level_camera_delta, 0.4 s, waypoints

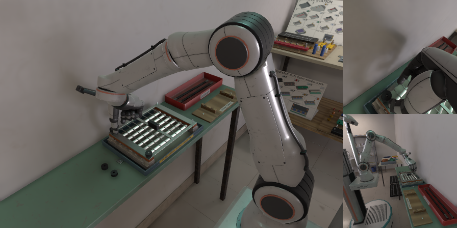R -213 630 813, -20 98 5, 28 1 96, 25, tips 22 34 177, 22 98 178, 9 62 104, -14 57 94, -30 56 83. Base. Camera 1570, -1 58 81, 100 2 0

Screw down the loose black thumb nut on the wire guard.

R464501511500500500499t502503499i500500501m500500501l500500501 B500500500
